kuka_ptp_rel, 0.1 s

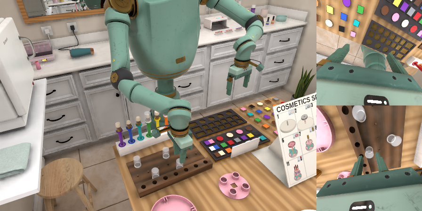R joints 33 23 -30 68 67 -107 -28, 483 -280 81, 0 0 -100, -98 19 0, 36. L joints 52 39 -75 108 92 -107 100, 377 162 171, -1 0 -100, 0 -100 0, 110. Torso joints 483. Base. Camera 951 -650 713, -71 44 -55, 56 83 -6

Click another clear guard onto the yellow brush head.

R: PTP_REL {A1 0.04, A2 -0.26, A3 -0.24, A4 -1.06, A5 -0.68, A6 1.26, A7 -0.84}
